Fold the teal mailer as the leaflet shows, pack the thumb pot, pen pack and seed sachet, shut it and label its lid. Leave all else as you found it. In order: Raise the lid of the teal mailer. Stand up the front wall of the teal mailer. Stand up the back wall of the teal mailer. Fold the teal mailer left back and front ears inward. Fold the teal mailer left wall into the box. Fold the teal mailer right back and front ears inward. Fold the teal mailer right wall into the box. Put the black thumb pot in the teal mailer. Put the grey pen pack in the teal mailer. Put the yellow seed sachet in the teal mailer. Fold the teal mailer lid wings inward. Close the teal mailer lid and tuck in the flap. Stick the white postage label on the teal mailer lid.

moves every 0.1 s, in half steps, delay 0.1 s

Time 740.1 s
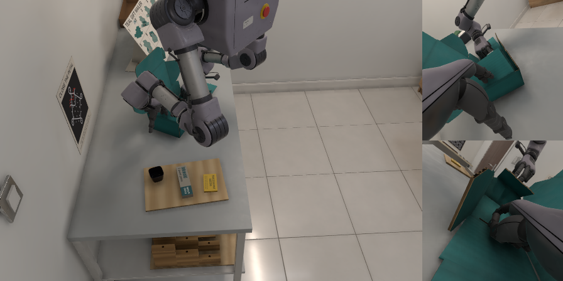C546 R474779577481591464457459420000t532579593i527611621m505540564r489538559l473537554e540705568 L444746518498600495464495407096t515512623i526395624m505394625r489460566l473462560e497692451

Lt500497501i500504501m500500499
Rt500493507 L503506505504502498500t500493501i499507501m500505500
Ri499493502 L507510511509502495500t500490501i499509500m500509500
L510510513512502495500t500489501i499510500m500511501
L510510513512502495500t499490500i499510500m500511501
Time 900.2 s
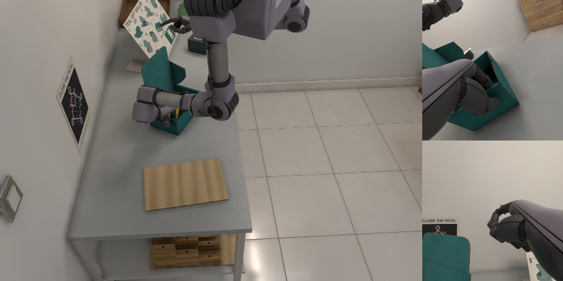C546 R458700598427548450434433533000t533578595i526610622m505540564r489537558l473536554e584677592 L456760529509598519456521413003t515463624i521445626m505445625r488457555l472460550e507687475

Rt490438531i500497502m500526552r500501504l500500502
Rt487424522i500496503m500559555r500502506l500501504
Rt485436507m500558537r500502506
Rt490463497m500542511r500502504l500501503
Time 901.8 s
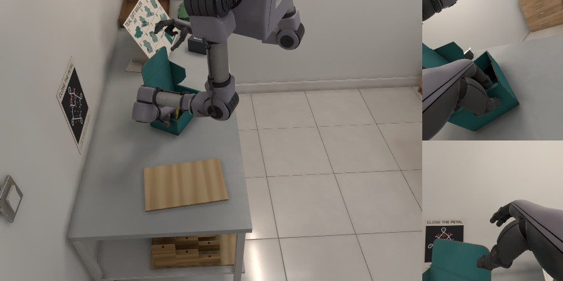C546 R451696585429549450432435534075t515503625i525592626m505594625r489540566l473537559e576683570 L456760529509598519456521413003t515463624i521445626m505445625r488457555l472460550e507687475

R485538469t500511500i499490500m500489500
R490542478t500504500i499491500m500489500
R493532489t500503500i500496500m500495500
R498514499t499502500i500497500m500496500
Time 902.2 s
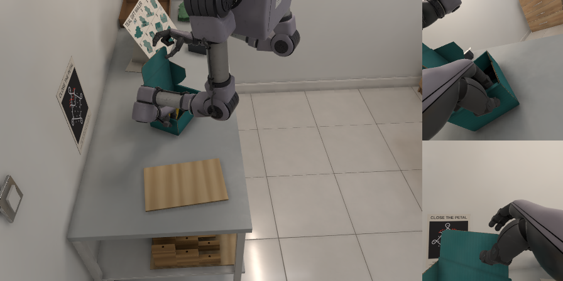C546 R448704578429549450432435534052t516513625i523580626m505581625r489540566l473537559e569684559 L456760529509598519456521413003t515463624i521445626m505445625r488457555l472460550e507687475

Rt500499500m500499500
Rt500509499i499494499m500494499r500500499l500500499
Rt500501500i500499500m500499500r500499500l500500501
Rt500506499i500498499m500497499r500500499l500501500
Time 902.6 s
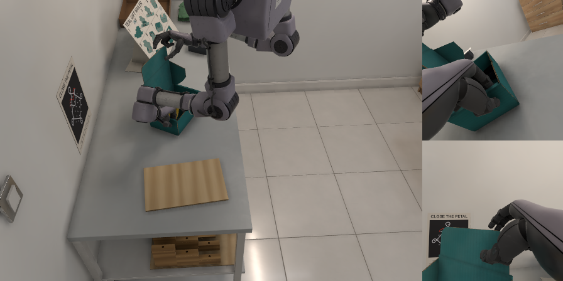C546 R447705578429549450432435534044t515517624i523576625m505576625r489540566l473537559e569684560 L456760529509598519456521413003t515463624i521445626m505445625r488457555l472460550e507687475

Rt500498500i500502500m500502500r500500501l500500501
R502500501t500498500
hold
R502500501i500501500
hold
R502500501
Rt500502500i500498500m500498500
Rt500505500i500496500m500496500
Ri500496500m500496500
Rt500505500i500496500m500496500
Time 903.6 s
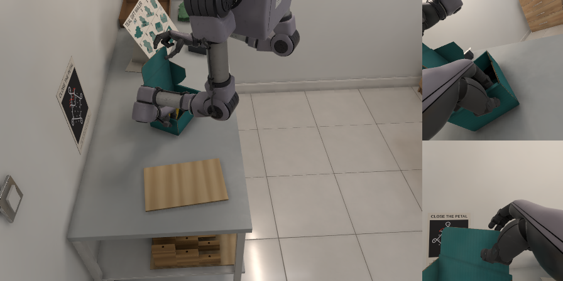C546 R448705578429549450432435534043t515518624i523576625m505576625r489540566l473537560e569684560 L456760529509598519456521413003t515463624i521445626m505445625r488457555l472460550e507687475

Rt500504500i500496500m500496500
Rt500504500i500496500m500496500
Rt500504500i500496500m500496500
Rt500504500i500496500m500496500
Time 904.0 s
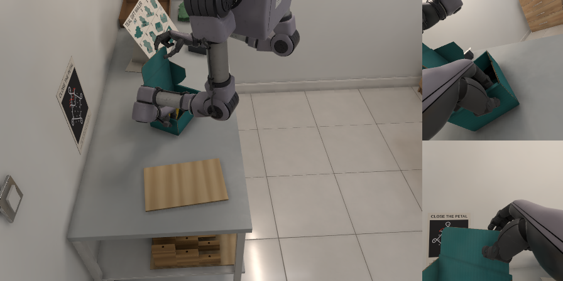C546 R448705578429549450432435534033t515523624i523571625m505571625r489540566l473537560e569684560 L456760529509598519456521413003t515463624i521445626m505445625r488457555l472460550e507687475

Rt500504500i500496500m500496500
Rt500504500i500496500m500496500
Rt500504500i500496500m500496500
Rt500504500i500496500m500496500
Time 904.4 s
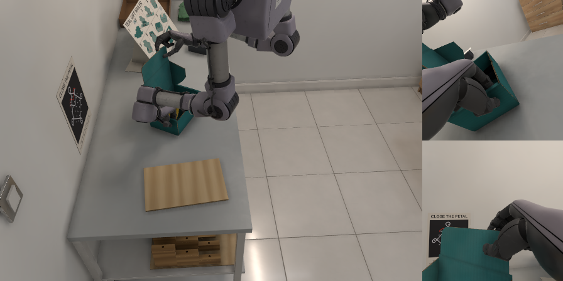C546 R448705578429549450432435534023t515528624i522566625m505566625r489540566l473537560e569684560 L456760529509598519456521413003t515463624i521445626m505445625r488457555l472460550e507687475

Rt500504500i500496500m500496500
Rt500504500i500496500m500496500
Rt500504500i500496500m500496500
Rt500505500i500495500m500496500
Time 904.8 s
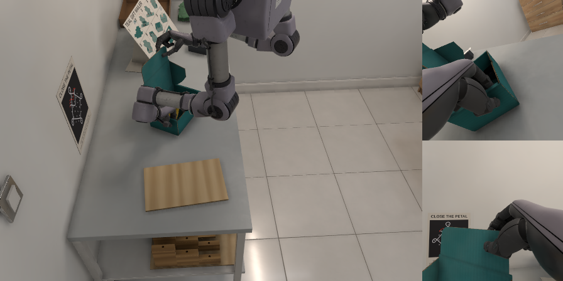C546 R448705578429549450432435534014t515532625i522561625m505561625r489540566l473537560e569684560 L456760529509598519456521413003t515463624i521445626m505445625r488457555l472460550e507687475

Rt499500500i500495500m500496500
Rt500499500i500500499m500495501
Ri500501499m500495500
Rm500495500
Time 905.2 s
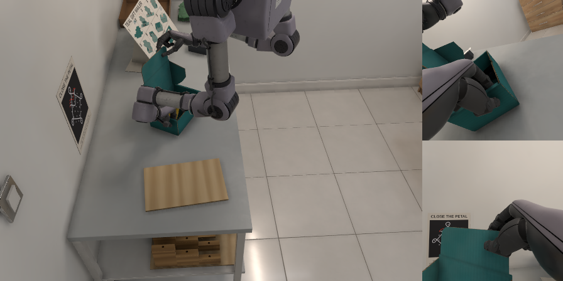C546 R448705578429549450432435534010t515533625i521559626m505556625r489540567l473537560e569684560 L456760529509598519456521413003t515463624i521445626m505445625r488457555l472460550e507687475

Rt500506499i500497500m500499499r500500499
Rt500512497i499493499m500498498r500500497l500500498
hold
Rt500508497i500495498m500499499r500500497l500500497
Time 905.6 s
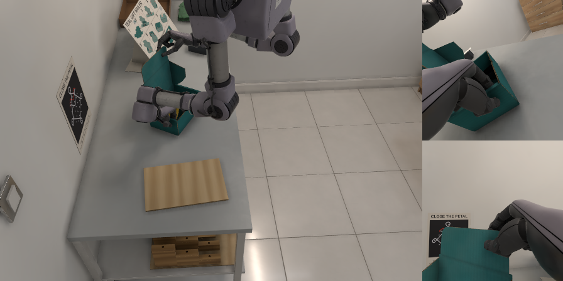C546 R448705578429549450432435534006t515535625i521559626m505552625r489540565l473537559e569684560 L456760529509598519456521413003t515463624i521445626m505445625r488457555l472460550e507687475

Rt501508497i500494498r500500497
Rt501510497i499493498m500499500r500500497l500500498
Rt501512497i499492498m500498499r500500497l500500498
Rt501513496i499491497m500497499r500500497l500500498
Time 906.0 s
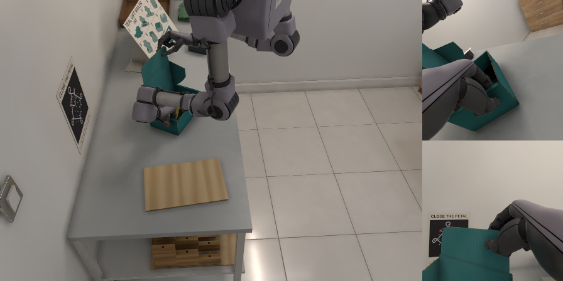C546 R448705578429549450432435534004t516536624i521559625m505551624r489540561l473537556e569684560 L456760529509598519456521413003t515463624i521445626m505445625r488457555l472460550e507687475

Rt501514495i499490496m500497498l500500498
Rt501515494r500501497l500501498
Rt501516494i499489496m500496498l500501498
Rl500501498
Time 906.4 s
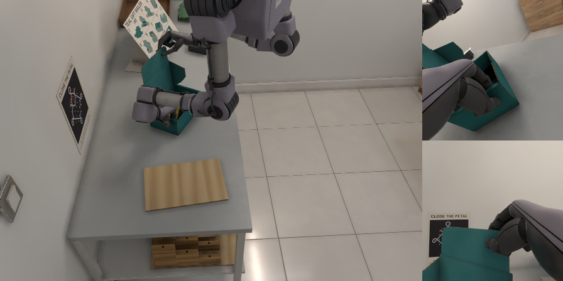C546 R448705578429549450432435534002t516537624i521558625m505549623r489540558l473538554e569684560 L456760529509598519456521413003t515463624i521445626m505445625r488457555l472460550e507687475

Rr500501499l500501498
hold
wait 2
R514504493507500514500m500497499r500501499l500501499
R528510485514500527500
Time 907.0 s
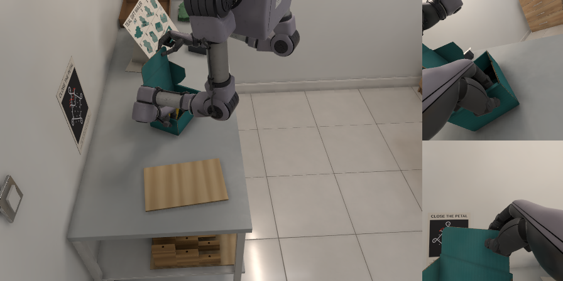C546 R448705578429549450432435534001t516537624i521558625m505549623r488542556l472539551e569684560 L456760529509598519456521413003t515463624i521445626m505445625r488457555l472460550e507687475

R536514486515500531500
R534516484515500531500
R533516483515500531500t500513496i499488496m500495498
R534516484515500531500
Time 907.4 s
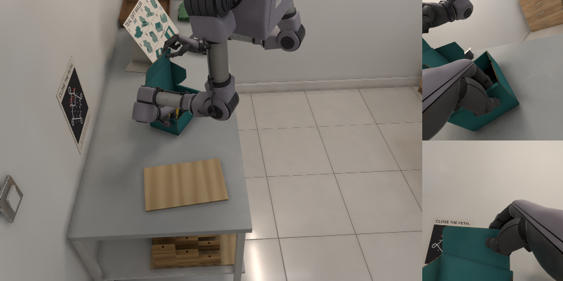C546 R454706575419538455447419526000t516539623i521558625m505550624r488543555l472540550e576682567 L456760529509598519456521413003t515463624i521445626m505445625r488457555l472460550e507687474

R529522488517500530500
R523528488518498531500t499511496i499485495m500494496
R521534491517498533500
R516542493515500531500t498508497
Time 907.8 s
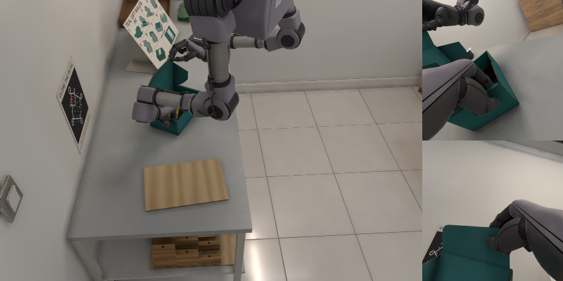C546 R460709572412523458468407516000t517541623i522559626m505550625r488543555l472540550e575683571 L456760529509598519456521413003t515463624i521445626m505445625r488457555l472460550e507687475

R508552496515500528500
R503558500515500526500i499489495m500490494
R495554506510498519500
R491544508t500510496i500494497
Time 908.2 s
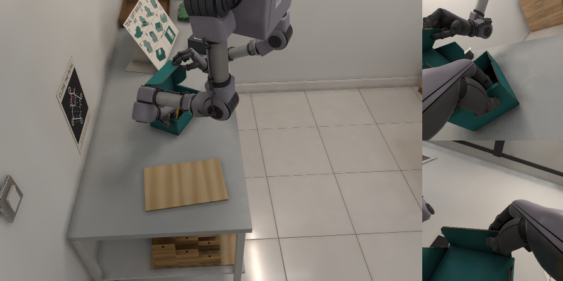C546 R462718571408507460490401505000t515540623i521554624m505553625r488543555l472540550e563686575 L456760529509598519456521413003t515463624i521445626m505445625r488457555l472460550e507687475

R492526506502498501500t501512496i500497499
R497514503501500498500m500490495
hold
hold
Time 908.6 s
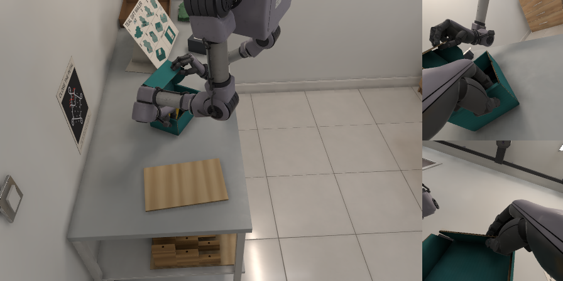C546 R460723572408503460495400503000t514539624i521552623m505554625r488543555l472540550e554687579 L456760529509598519456521413003t515463624i521445626m505445625r488457555l472460550e507687475

hold
R512480495493498484500m500488494
R521454491486498470500
R522452490483500467500t503512495i500498499m500486492
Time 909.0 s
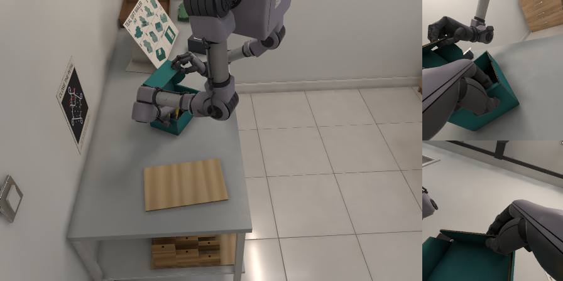C546 R461720572409509459487401506000t514539624i521552624m505553625r488543555l472540550e559687577 L456760529509598519456521413003t515463624i521445626m505445625r488457555l472460550e507687475

R512458495482500469500
R510478498488500480500
hold
Rm500490494
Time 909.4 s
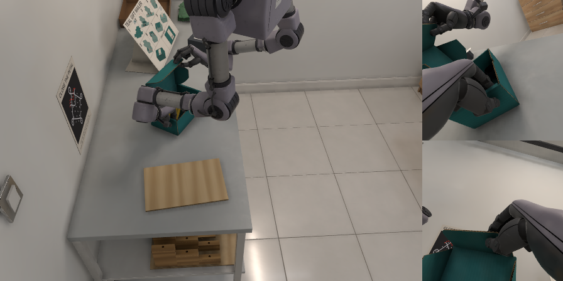C546 R464714571412522458470406515000t515539624i521553624m505551624r488543555l472540550e575683571 L456760529509598519455521413003t514463624i521445626m505444625r488457555l472460550e507687474

R501500498
Rt501509497m500492495
Rt500503499i500499500m500497499
Rt500499500i500501500m500501500
hold
Rt500499500i500501500
Rt500499500i500501500m500501500 L501518498
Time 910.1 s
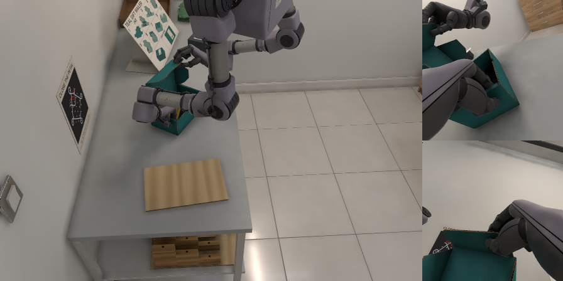C546 R464714571412522458470406515001t515537624i521554624m505553624r488543555l472540550e576683571 L456760529509598519455521413003t514463624i521445626m505444625r488457555l472460550e507687474

Rt500497500i500503500m500503500
Rt500493500i501508500m500510500r500499503l500499503
Rt500490501i501512501m500514501r500499505l500499504
Rt500488500i501514501m500515501r500499505l500499504
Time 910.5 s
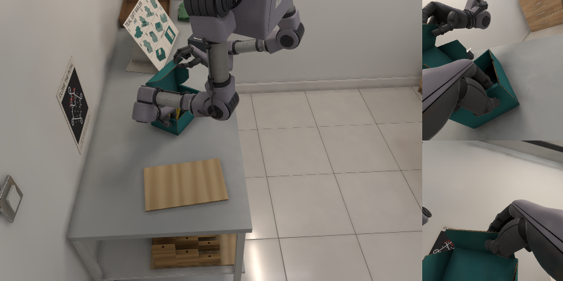C546 R464714571412522458470406515008t515534624i521558624m505556624r488543556l472540551e576683571 L456760529509598519456521413003t514463624i521445626m505444625r488457555l472460550e507687475

Rt500487500i501513501m500513501r500499505l500499505
Ri501510500m500509500r500499505l500499504
Rr500499505l500499504
Ri500502500r500499505
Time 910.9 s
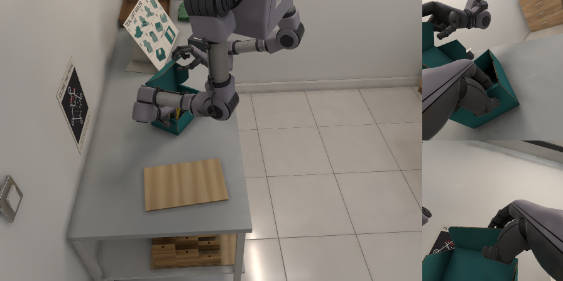C546 R464714571412522458470406515039t515520624i523574625m505574625r489541563l473538557e576683571 L456760529509598519456521413003t514463624i521445626m505444625r488457555l472460550e507687475

hold
Rr500499503
Rr500500501
hold
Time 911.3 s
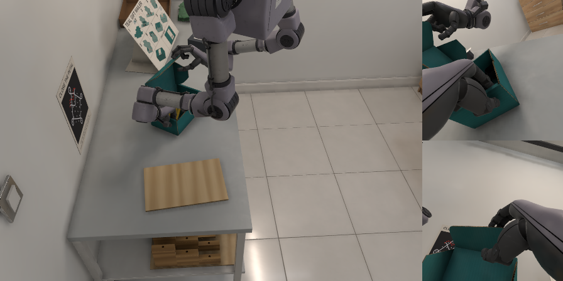C546 R464714571412522458470406515043t515518624i523576625m505576625r489540567l473538559e576683571 L456760529509598519456521413003t514463624i521445626m505444625r488457555l472460550e507687475

hold
Rr500500499
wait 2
R503500500r500500499
R514494493
R524488487
R531486485
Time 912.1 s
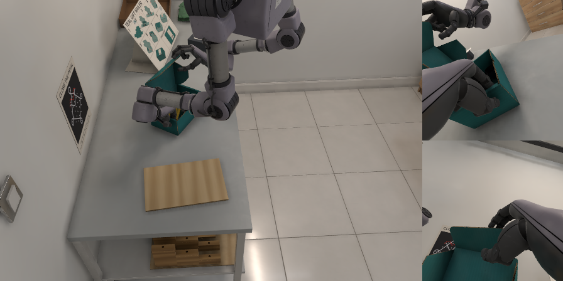C546 R465713570412522458470406515043t515518624i523576625m505576625r489540566l473538559e577682570 L456760529509598519456521413003t514463624i521445626m505444625r488457555l472460550e507687475

R533484486
R531484485
R528486485
R518492491
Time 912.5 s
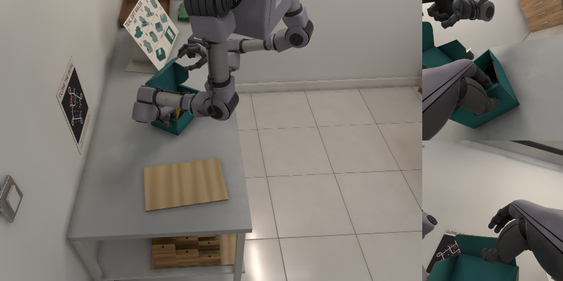C546 R472710567412522458470406515043t515518624i523576625m505576625r489540566l473538559e584679568 L456760529509598519456521413003t514463624i521445626m505444625r488457555l472460550e507687475

hold
hold
hold
R503478500490500481500
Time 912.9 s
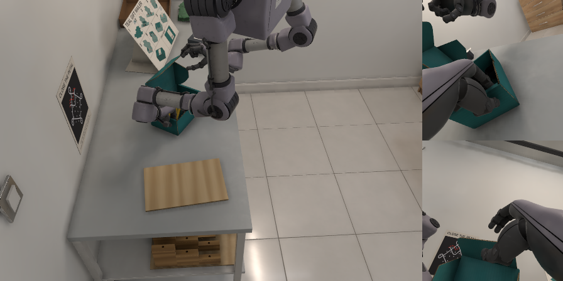C546 R474709565412522458470406515043t515518624i523576625m505576625r489540566l473538559e586678567 L456760529509598519456521413003t514463624i521445626m505444625r488457555l472460550e507687475

R504454498481500463500
R504448498478500458500
R497452503478500458500
R483470514477500459500
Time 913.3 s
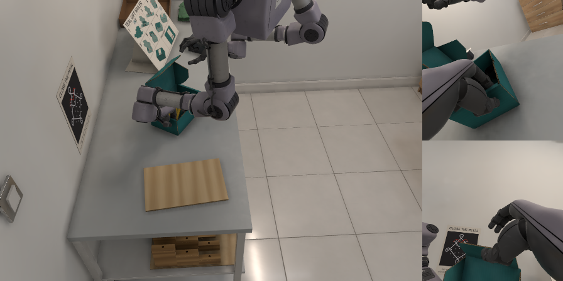C546 R474701565420538453447420526043t515518624i523576625m505576625r489540566l473538559e595673563 L456760529509598519456522413003t514463624i521445626m505444625r488457555l472460550e507687475

R470492527475498461500
R460502532474498460500
R462506533475498458500
R461508530475500458500
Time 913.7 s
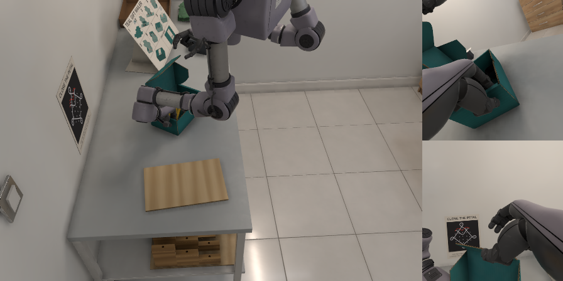C546 R468699570435550444425445537043t515518624i523576625m505576625r489540566l473538559e590674553 L456760529509598519456521413003t514463624i521445626m505444625r488457555l472460550e507687475

R460510532475500458500
R460510532475498458500
R466508531477498462500
R479504519487500476500
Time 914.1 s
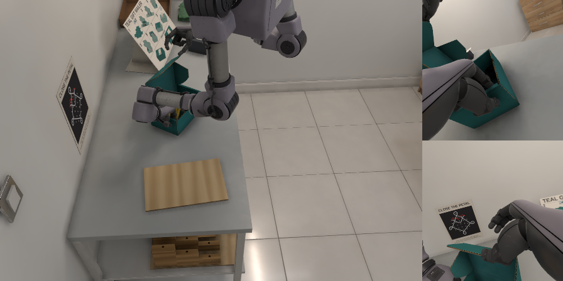C546 R460701576452556433413478543043t515518624i523576625m505576625r489540566l473538559e574681553 L456760529509598519456521413003t514463624i521445626m505444625r488457555l472460550e507687475

R494502508
hold
R500500500500500500500
hold
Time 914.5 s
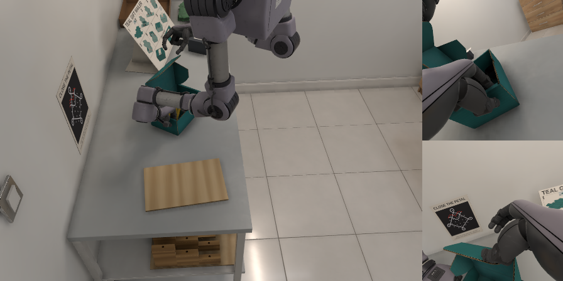C546 R458702578456557430411486544043t515518624i523576625m505576625r489540566l473538559e569683556 L456760529509598519456521413003t514463624i521445626m505444625r488457555l472460550e507687475

R497504503498500499500
R484522516493506489500
R471540525488510480500
R476546522491508482500
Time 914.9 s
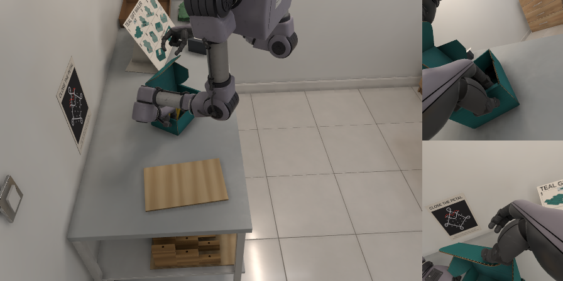C546 R456705580457557429412493547043t515518624i523576625m505576625r489540566l473538559e567684556 L456760529509598519456521413003t514463624i521445626m505444625r488457555l472460550e507687475

R491544511496504492500
R504536501498502496500
R509528495
R514524493
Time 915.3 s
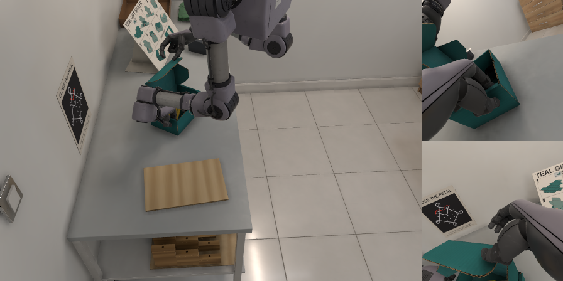C546 R454713582459557428413500549043t516518624i523576625m505576625r489540566l473538559e563685559 L456760529509598519456521413003t514463624i521445626m505444625r488457555l472460550e507687475

R514522493
R511522493t499498501
R509524495t498497501
R507526495t497495501
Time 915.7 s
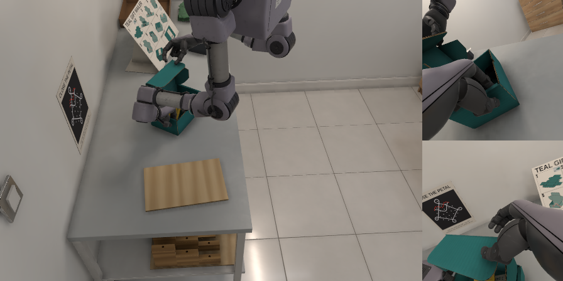C546 R456718580459557429413500550041t517520624i523576625m505576625r489540566l473538559e565684558 L456760529509598519456521413003t514463624i521445626m505444625r488457555l472460550e507687475

R505526497
R504518498t496496500
Rt496497500
hold
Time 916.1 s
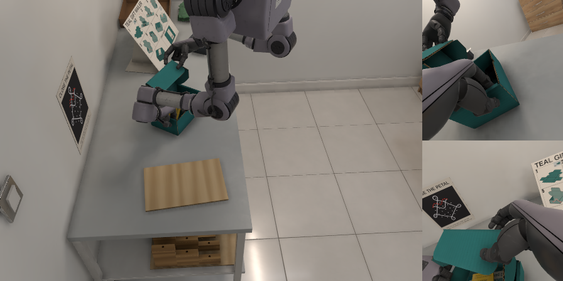C546 R457722580459557428413500550044t516517625i523576625m505576625r489540566l473538559e566684558 L456760529509598519456521413003t514463624i521445626m505444625r488457555l472460550e507687475

hold
Rt497501500i500499500m500499500
R503502500t499506499i500495500m500496500
R504502498t499510499i499492500m500492500
R505502497t499502499i500499500m500500501
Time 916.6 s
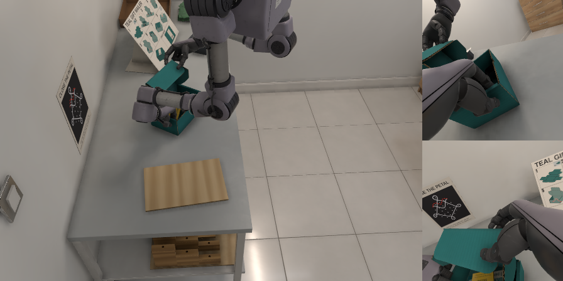C546 R458722580460557428413501550040t516518624i523573625m505573625r489540566l473538559e566684558 L456760529509598519456521413003t514463624i521445626m505444625r488457555l472460550e507687475

R504502498t499509498i500498499m500498499r500500499l500500499
R504502498t500519496i499493498m500493497r500500497l500500498
R505502497t501528492i499487497m500487495
R505504497r500500497l500500498
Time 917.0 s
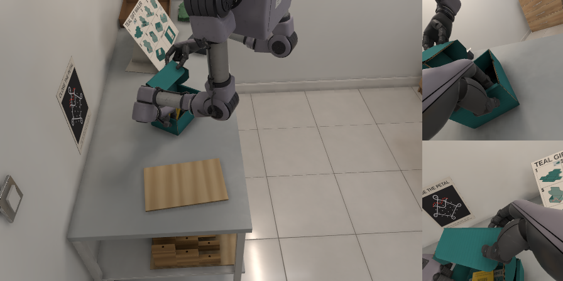C546 R458722579459557429413500550030t517527623i523572625m505572625r489540564l473538558e567684558 L456760529509598519455521413003t514463624i521445626m505444625r488457555l472460550e507687475

Rt500519493i499486497m500487496r500500497l500500498
Rt499513496i499487497m500487497r500500497l500500498
Rt499510497i499487497r500500497l500500498
Rt499511496i499487497m500488496r500500497l500500498
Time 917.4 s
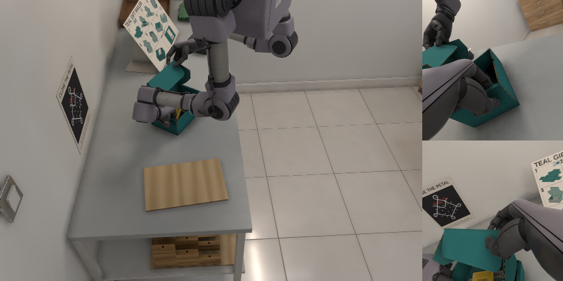C546 R459722579459557429413500550011t518540620i522565624m505566623r489540561l473538556e567684558 L456760529508598520455521413003t513463624i521445626m505444625r488457555l472460550e507687474

R503502497t500512496i499489498m500489497l500501498 Lt506466483i498521490m500518490
Rt499509498i499492499m500492498r500501497l500501498 L501516498t503483494i499510496m500509496
Rt499504499i500495499m500494499l500501498 L501512498t500501500i500501500m500501500
Rt498500500i500497499m500497499l500501498 L501510498i500499500m500499500
Rt498497501i500499500m500498500r500501499 L501506498t500501500
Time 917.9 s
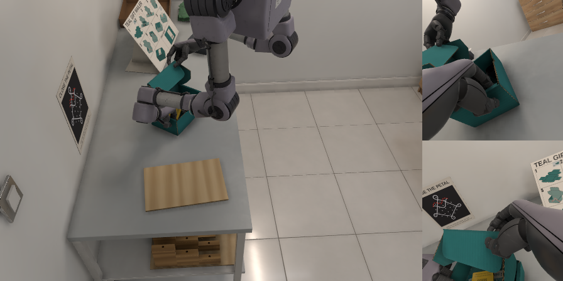C546 R459722580459557429413500550010t517539622i522563625m505564624r488541557l473539553e567684558 L456760529508598520455522413005t513463624i521444626m505443626r488457555l472460550e507687474

Rt498495501i500501500m500500501r500502500l500501499 L500500500i500500499m500500499
Rt498494502i500502501m500501501r500501501 L500498500t501501500i500499500m500499500
Rt499494501m500501500r500500502l500500502 L500496500t501505499i501494499m500495499r500501502l500501501
Rt499497501i500499500m500499499r500499503l500499503 L500494500t502509500i501488499m500491499r500504504l500501504
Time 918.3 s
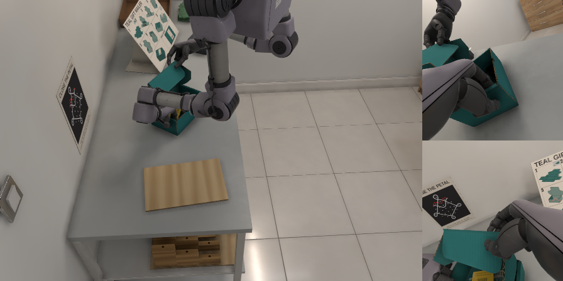C546 R459722579459557429413500550015t516534623i522564625m505564625r488542557l472540551e567684558 L456760529509598520456521413009t513465624i521443626m505441626r488457555l472460550e507687474

Rt500499501m500499500r500499503l500499504 L499486502503504497500t501511501i501488499m500489500r500502505l501502507
Rt499500501r500499504l500499503 L500480500507508495500t501508501r500502509
Rt499500500i500499500 L498474499511510493500m500497500r500501508l500501505
Rr500499503l500499502 L498474499511510493500t500501500r500500508
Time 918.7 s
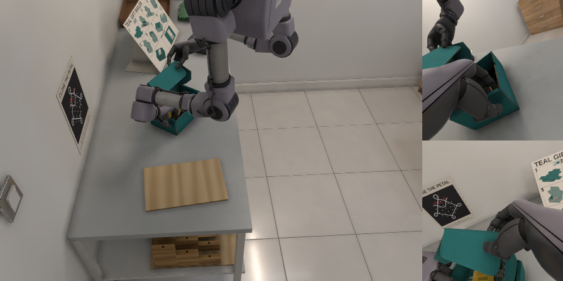C546 R459722579459557429413500550019t517531624i522565625m505565625r488541560l473539555e567684558 L456757529511597522454524415030t515476624i523430625m505430625r489460561l473462557e506687473

L498468496512508492500r500500502
Rt498500500r500500502 L497458495513504490500
Rl500500501 L489460470508500494500r500500498
L482472443500500500500
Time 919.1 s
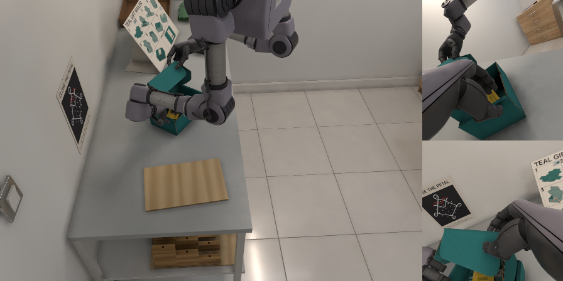C546 R459722579460557429413500550020t517530624i522565625m505565625r489540563l473538557e567684558 L456749529518594530451535420032t515477624i523429625m505430625r489460567l473462559e503687469

Rl500500501 L480480428495500503500i500501500
L479480425492500504500
L478480424492500504500
L478482427493500505500
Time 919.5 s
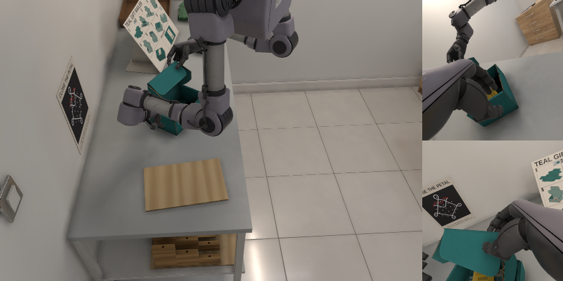C546 R459722579460557428413500549020t517529624i522564625m505565625r489541564l473538558e567684558 L452743514517595527450532419032t515477624i523430625m505430625r489460566l473462559e500685454

L484488447495500503500
Rr500500501 L495496478
hold
L499500502
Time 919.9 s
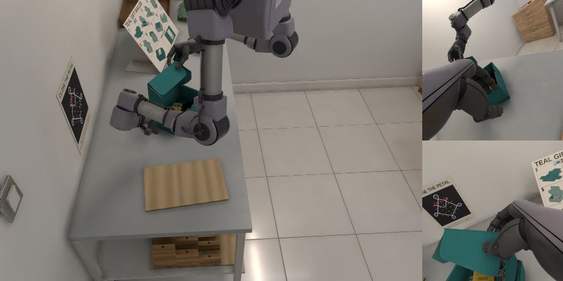C546 R459722579460557428413500549020t517529624i522564625m505565625r489541564l473538558e567684558 L449740503515596524450528418032t515477624i523430625m505430625r489460566l473462559e498682442

hold
hold
R513506490508500512500
R525512482516500524500
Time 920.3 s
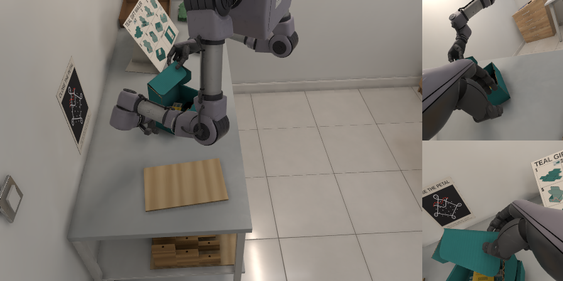C546 R459722579460557429413500550020t517529624i522564625m505565625r489541565l473538558e567684558 L449740504515596524450528418032t515477624i523430625m505430625r489460566l473462559e498682442

R531516479519500527500
R530516480518500525500t498500500
R530516480517500527500
R530518480518500528500
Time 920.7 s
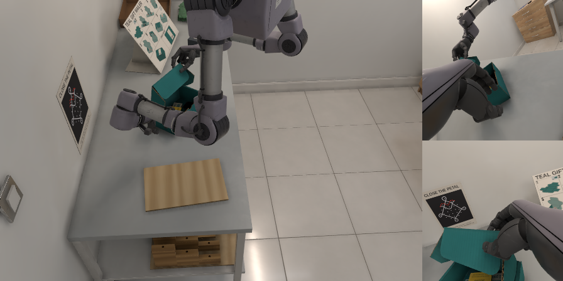C546 R464724575449557435415478548020t518530624i522565625m505565625r489541565l473538558e577681556 L449740504515596524450528418032t515477624i523430625m505430625r489460566l473462559e497682442

R527520481519500527500
R525522482518500525500
R525526482517500527500
R523524485515500526500
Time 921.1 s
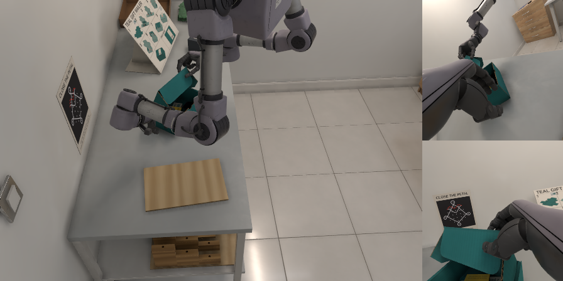C546 R470728572438554443422456544020t518530624i522565625m505565625r489541565l473538558e585678560 L449740504515596523450528418032t515477624i523430625m505430625r489460566l473462559e497682442

R514514493510500516500
R503506500505500507500
R499504502502500501500
R499502502
